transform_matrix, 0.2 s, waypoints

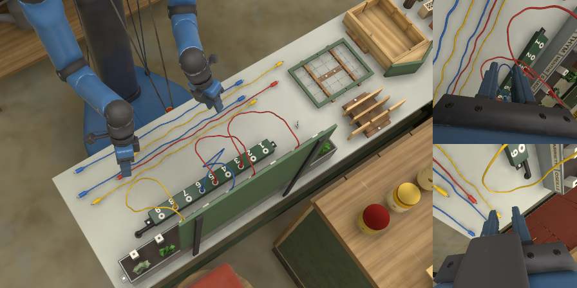R 482 -235 181, 33 -22 -92, 88 -28 38, 26. L 450 110 180, 33 18 -93, 86 36 37, 26. Base. Camera 997 -348 1620, -28 25 -93, 56 83 6
right matrix: 0.344 0.879 0.329 0.482 0.934 -0.283 -0.219 -0.235 -0.099 0.383 -0.919 0.181; gripper: 0.026
left matrix: -0.398 0.856 0.328 0.450 0.916 0.358 0.179 0.110 0.035 0.372 -0.928 0.180; gripper: 0.026
base: 0.000 0.000 0.000

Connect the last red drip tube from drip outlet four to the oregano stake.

right matrix: 0.333 0.890 0.312 0.478 0.933 -0.264 -0.243 -0.234 -0.134 0.372 -0.919 0.177
left matrix: -0.344 0.894 0.286 0.444 0.923 0.267 0.276 0.164 0.170 0.359 -0.918 0.174
